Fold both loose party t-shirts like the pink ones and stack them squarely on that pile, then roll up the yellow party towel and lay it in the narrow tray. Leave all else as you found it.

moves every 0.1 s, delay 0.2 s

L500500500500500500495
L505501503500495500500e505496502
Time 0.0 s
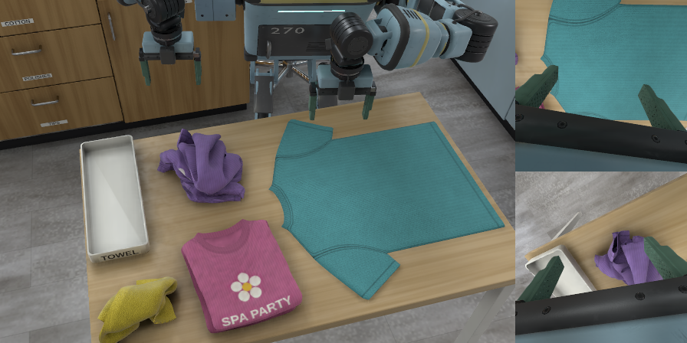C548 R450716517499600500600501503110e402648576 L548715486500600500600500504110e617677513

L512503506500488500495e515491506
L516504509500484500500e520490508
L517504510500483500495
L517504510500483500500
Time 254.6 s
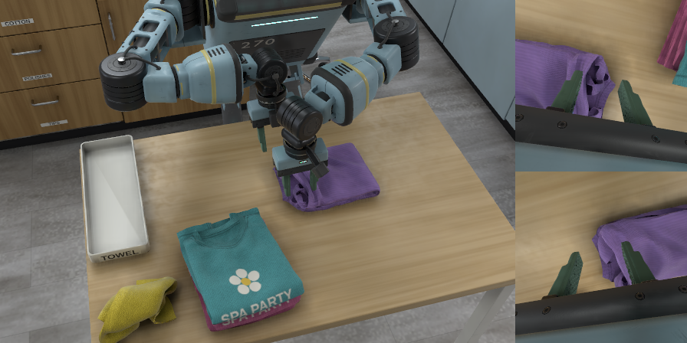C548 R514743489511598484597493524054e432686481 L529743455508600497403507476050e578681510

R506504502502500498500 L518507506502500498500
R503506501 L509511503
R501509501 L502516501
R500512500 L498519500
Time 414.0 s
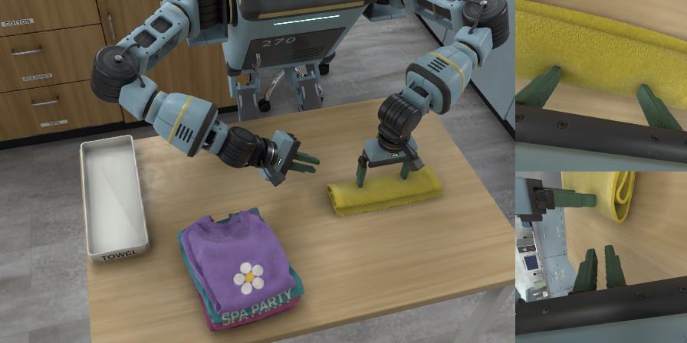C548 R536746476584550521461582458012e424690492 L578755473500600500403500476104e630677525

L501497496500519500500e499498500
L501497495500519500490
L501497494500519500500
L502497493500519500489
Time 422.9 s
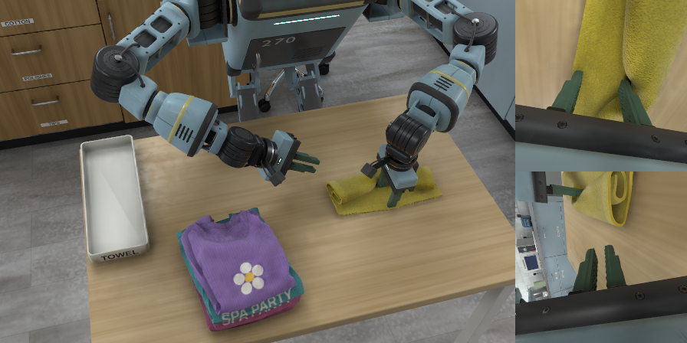C548 R536746477584550521461582458012e424690492 L580758464499600506476494597049e626686521

hold
hold
hold
hold
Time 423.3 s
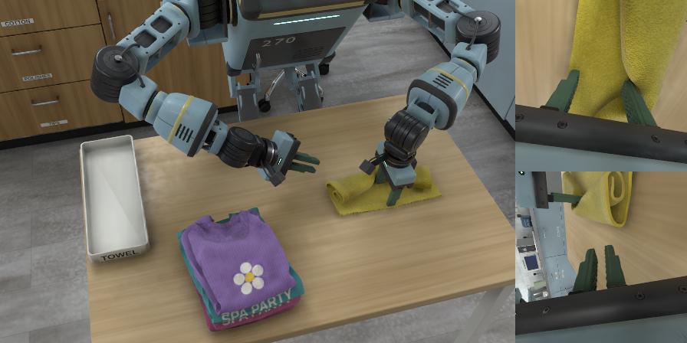C548 R536746476584550521461582458012e424690492 L579758466499600505475495597058e627686522

R500500500481489495488 L500501500501501500490
R500500500462477491500e496511502 L501500497502501500490
R500500500455473489500 L501499496502500500490
R501499499455473488500 L501497495501500500490
R500500500455473488500 L501493495501500501495
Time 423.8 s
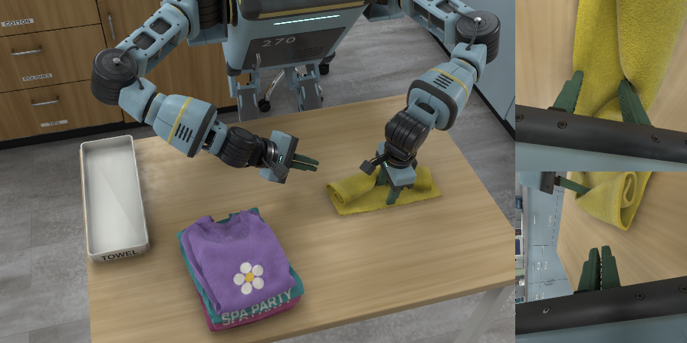C548 R536746477584550521476569432000e423693493 L580758466499600506476494597048e626686522

R500500500454473489500e497514503 L501489495501500501492
R500500500454473489500 L501485496
R500499500455473488500 L500482496501500500494
R500500500455473488500e497514504 L500484497
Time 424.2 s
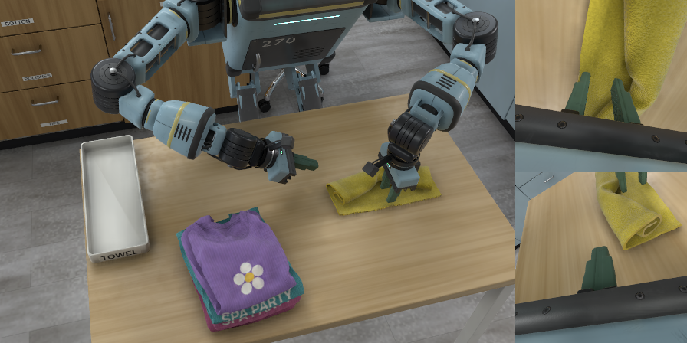C548 R536746476584550521519509402000e421700494 L580755463498600508476492597030e625686521

R500500500454473488500 L501488498501500500494
R501500500454473488500 L506492499
R500500500455474489500e500512503 L509496499500500500494
R500500500455474489500 L514498500
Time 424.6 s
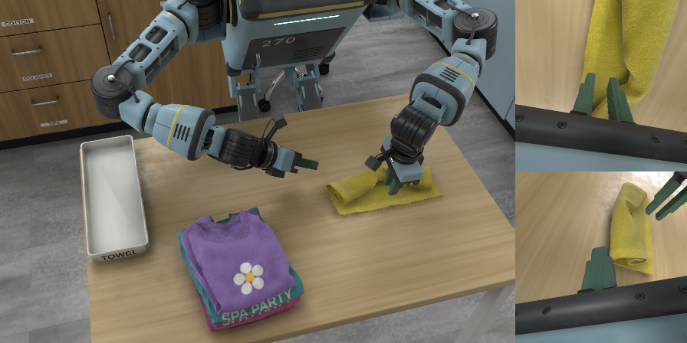C548 R536746476584550521550443434000e420707496 L580749462498600509476491597018e624683521

R500500500454473489500 L519498500500500500496
R501500500454473488500e501511503 L522499500
R501499499457474490500 L523499500500500500495
R503499497470479497500 L521500501
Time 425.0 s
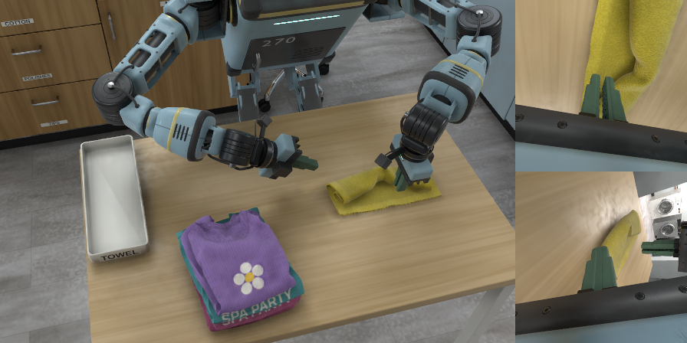C548 R536746476584550521550414507000e420713497 L586747462498600509476491597005e627682522

R505498493484484504500 L519500501
R507497489491487508500 L516502501
R509497489492488509500 L513504502
R510498489492488509500 L510507503
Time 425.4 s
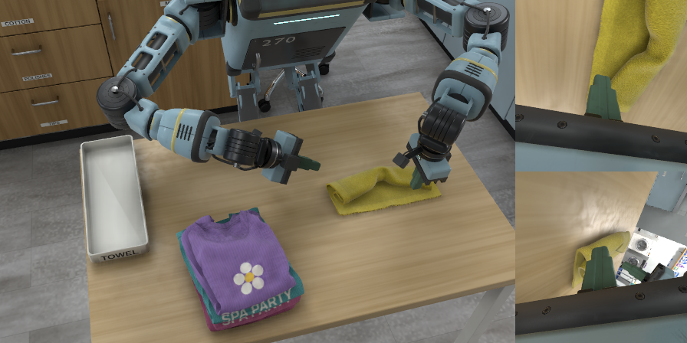C548 R537746475580555524533426559000e424714495 L595747462498600509476491597000e632682525

R510498488492488508500 L508509503
R510497487492488508500 L504511502
R511497487492488509500 L501512501
R511498487491489509500 L500513501e499501499
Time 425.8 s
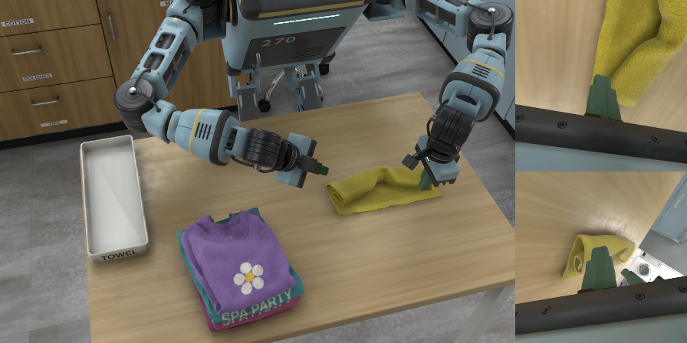C548 R542744469565569531529440574000e439708487 L600750464498600509476491597000e635684527

R511499488491489508500e530484490 L500513501e498502500
R510500490492488508500e529484493 L499508500
R510500491492488509500
R510502492492489509500
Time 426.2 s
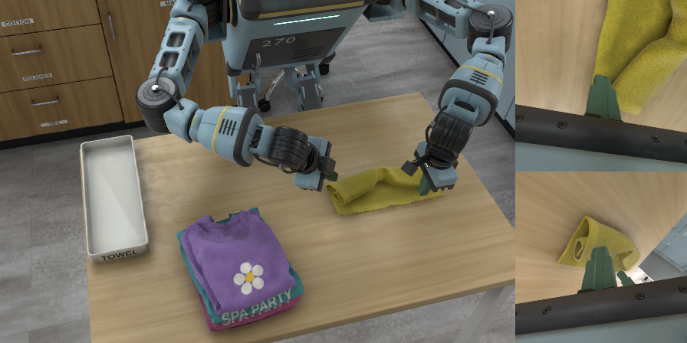C548 R546744464552579532523452585000e450703484 L600755464498600509476491597000e635685527

R511502492492489508500
R511502492492489507500
R512502492492489507500
R513504493492489508500
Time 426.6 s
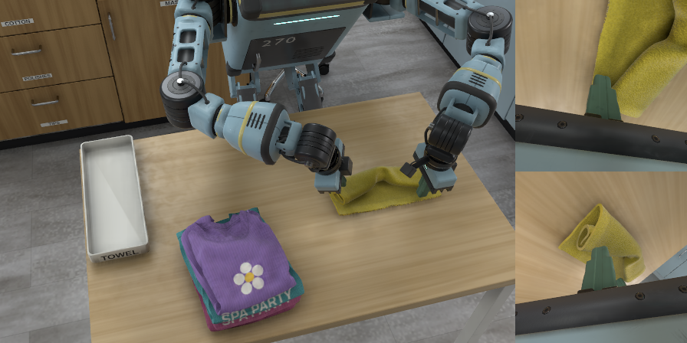C548 R550744461535589530512464593000e464698482 L600756464498600509476491597000e635686527

R513504493492489508500
R512504493492489508500
R511504494492489508500
R510504494492489507500
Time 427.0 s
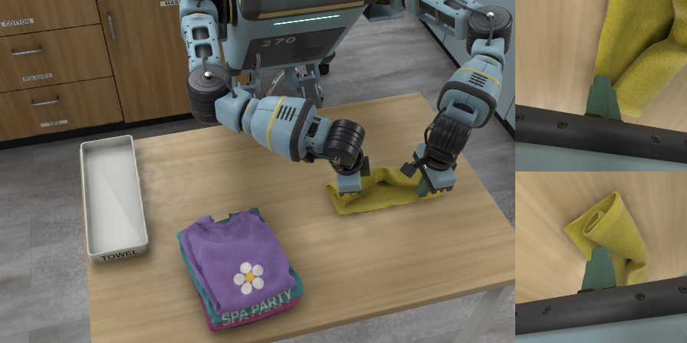C548 R556745457520595524499476597000e478694483 L600756464498600509476491597000e635686527

R507505495492489507500
R504506496492489508500
R502507497493490508500
R501510498496494504500
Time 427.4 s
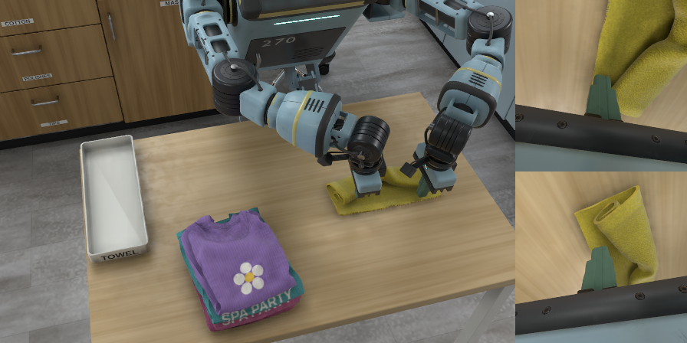C548 R560747455506599515485486598000e490692485 L600756464498600509476491597000e635686527

R500514499498498501500
R500517500 L500500500
R500517500e502505500
R500511500
